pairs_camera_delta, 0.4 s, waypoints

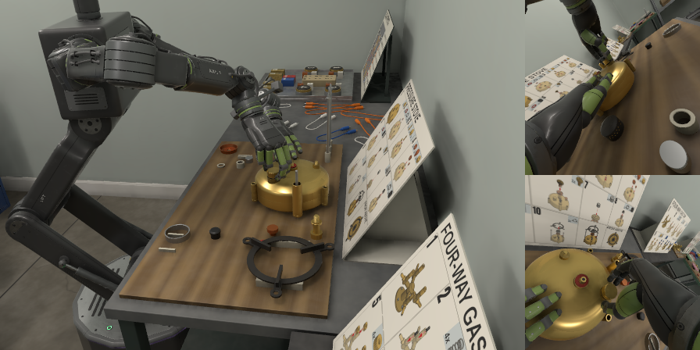R 27 -12 1085, 5 89 46, 59 35 -73, 40, tips 15 19 124, 24 74 125, 6 74 125, -10 41 64, -21 39 58. L 41 -24 1277, 14 99 7, -15 -4 99, 29, tips 55 -104 74, 27 -143 97, 4 -154 101, -18 -145 97, -40 -123 85. Base. Camera 601, -5 -88 -46

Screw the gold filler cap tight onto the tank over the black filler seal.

R: position x=+0 y=+1 z=+0 rotation rx=-2.2 ry=-40.8 rz=-21.5 grip=+1 thumb thumb_x=+0 thumb_y=+0 thumb_z=+0 index index_x=+0 index_y=+0 index_z=+0 middle middle_x=+0 middle_y=-1 middle_z=+0 ring ring_x=+0 ring_y=-1 ring_z=+2 little little_x=+0 little_y=+0 little_z=+1 | L: position x=-1 y=+13 z=+11 rotation rx=+4.2 ry=-0.8 rz=+1.5 grip=-15 thumb thumb_x=+0 thumb_y=+0 thumb_z=+0 index index_x=+0 index_y=+2 index_z=+4 middle middle_x=-1 middle_y=+28 middle_z=+22 ring ring_x=+1 ring_y=+1 ring_z=+2 little little_x=+0 little_y=+0 little_z=+0 | base forward=+0 left=+0 turn_left=+0.0
